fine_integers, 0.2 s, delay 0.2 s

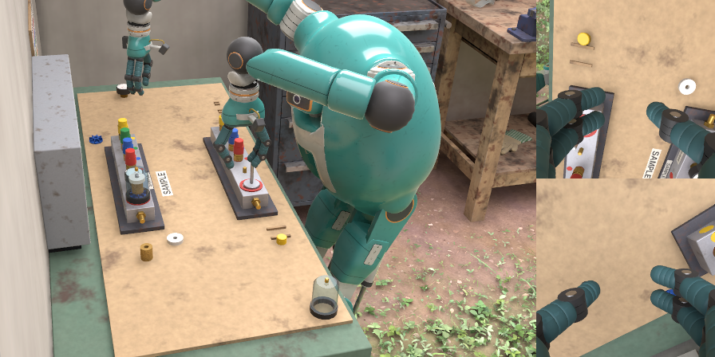R 497 -292 157, 1 -1 -100, 60 80 0, 43, tips 0 -31 145, 12 29 147, -12 29 147. L 419 268 214, 0 0 -100, 100 3 0, 35, tips 0 27 145, 12 -25 147, -12 -26 147. Base. Camera 909 1496 973, -35 -78 -52, -92 39 5
49680,-29226,15673,9836,29757,-56,4276,0,-3068,14533,1151,2910,14661,-1151,2925,14669,41918,26807,21394,-21906,-22511,-13,3503,0,2674,14549,1151,-2515,14675,-1152,-2563,14668,0,0,0

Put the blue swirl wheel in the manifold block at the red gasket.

57420,-28654,11056,-2328,31168,-103,4282,0,-3078,14530,1152,2896,14655,-1151,2860,14682,41872,33891,20314,-23382,-20967,22,3519,0,2702,14538,1151,-2527,14669,-1152,-2575,14662,-4,3,-3
